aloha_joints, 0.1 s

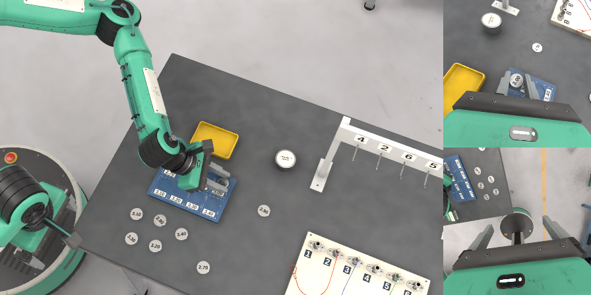R joints 100 30 -77 97 -79 106 -110, 568 -107 298, 0 0 -100, 0 -100 0, 110. L joints 62 32 -71 87 25 -74 70, 774 210 31, 68 18 -72, 25 -97 -1, 30. Torso joints 629. Camera 959 -245 1272, -16 39 -90, 92 39 0
[1.082, 0.562, -1.244, 1.522, 0.433, -1.298, 1.227, 0.27, 1.740, 0.523, -1.352, 1.695, -1.384, 1.850, -1.928, 1.00, 0.629]

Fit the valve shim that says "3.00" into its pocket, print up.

[1.077, 0.564, -1.245, 1.527, 0.427, -1.297, 1.231, 0.20, 1.740, 0.523, -1.352, 1.695, -1.384, 1.850, -1.928, 1.00, 0.629]
